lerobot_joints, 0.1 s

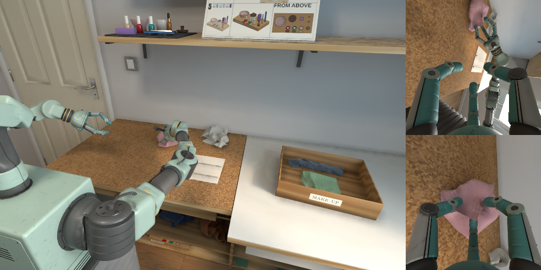R joints 78 9 -68 42 -106 47 -157, 800 -2 51, 59 58 -56, 81 -41 43, 46, tips 0 -31 147, 27 16 147, -27 16 147. L joints 93 64 -82 107 -83 51 -2, 560 195 185, 46 -71 -53, 67 -11 74, 46, tips 0 31 147, 27 -16 147, -27 -16 147. Torso joints 221. Base. Camera -226 -499 666, 85 23 -47, 27 -96 1
{"right_j1.pos": 77.8, "right_j2.pos": 9.5, "right_j3.pos": -67.7, "right_j4.pos": 41.7, "right_j5.pos": -106.2, "right_j6.pos": 47.2, "right_j7.pos": -156.9, "right_grip.pos": 33, "right_thumb_x.pos": 0.0, "right_thumb_y.pos": -31.3, "right_thumb_z.pos": 146.8, "right_index_x.pos": 26.7, "right_index_y.pos": 15.5, "right_index_z.pos": 146.5, "right_middle_x.pos": -26.9, "right_middle_y.pos": 15.6, "right_middle_z.pos": 146.5, "left_j1.pos": 93.2, "left_j2.pos": 63.5, "left_j3.pos": -81.9, "left_j4.pos": 107.0, "left_j5.pos": -82.5, "left_j6.pos": 50.7, "left_j7.pos": -2.5, "left_grip.pos": 33, "left_thumb_x.pos": 0.0, "left_thumb_y.pos": 30.9, "left_thumb_z.pos": 146.7, "left_index_x.pos": 27.0, "left_index_y.pos": -15.8, "left_index_z.pos": 146.5, "left_middle_x.pos": -27.0, "left_middle_y.pos": -15.7, "left_middle_z.pos": 146.7, "t1.pos": 221.0, "forward.pos": 0.0, "left.pos": 0.0, "turn_left.pos": 0.0}

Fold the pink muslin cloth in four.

{"right_j1.pos": 77.9, "right_j2.pos": 6.8, "right_j3.pos": -67.0, "right_j4.pos": 37.1, "right_j5.pos": -104.9, "right_j6.pos": 46.8, "right_j7.pos": -159.9, "right_grip.pos": 32, "right_thumb_x.pos": 0.0, "right_thumb_y.pos": -29.9, "right_thumb_z.pos": 146.8, "right_index_x.pos": 25.7, "right_index_y.pos": 14.6, "right_index_z.pos": 146.5, "right_middle_x.pos": -25.5, "right_middle_y.pos": 14.6, "right_middle_z.pos": 146.5, "left_j1.pos": 93.2, "left_j2.pos": 63.5, "left_j3.pos": -81.9, "left_j4.pos": 107.0, "left_j5.pos": -82.5, "left_j6.pos": 50.7, "left_j7.pos": -2.4, "left_grip.pos": 33, "left_thumb_x.pos": 0.0, "left_thumb_y.pos": 31.0, "left_thumb_z.pos": 146.7, "left_index_x.pos": 27.0, "left_index_y.pos": -15.9, "left_index_z.pos": 146.5, "left_middle_x.pos": -27.1, "left_middle_y.pos": -15.8, "left_middle_z.pos": 146.7, "t1.pos": 221.0, "forward.pos": -0.1, "left.pos": 0.2, "turn_left.pos": 0.0}
